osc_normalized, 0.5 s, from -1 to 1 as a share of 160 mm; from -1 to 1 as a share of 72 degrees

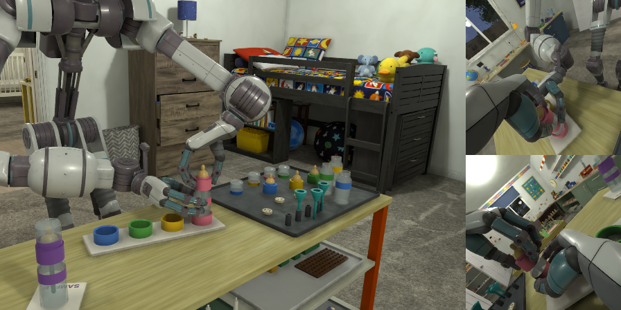R 642 22 75, 64 73 -24, 75 -66 0, 42, tips 22 26 153, 29 88 155, 5 89 154. L 642 31 135, 1 -1 -100, 49 87 0, 38, tips 22 -28 153, 30 -86 155, 5 -87 154. Base. Camera 1442 -705 509, -66 70 -27, 72 69 4

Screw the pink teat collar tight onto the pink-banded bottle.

[0.000, 0.000, 0.000, 0.000, 0.000, 0.000, 0.54, 0.000, 0.000, 0.000, 0.000, 0.000, 0.000, 0.000, 0.000, 0.000, 0.020, 0.012, -0.004, 0.000, 0.000, -0.760, 0.61, 0.000, 0.000, 0.000, 0.000, 0.000, 0.000, 0.000, 0.000, 0.000, 0.000, 0.000, 0.000]
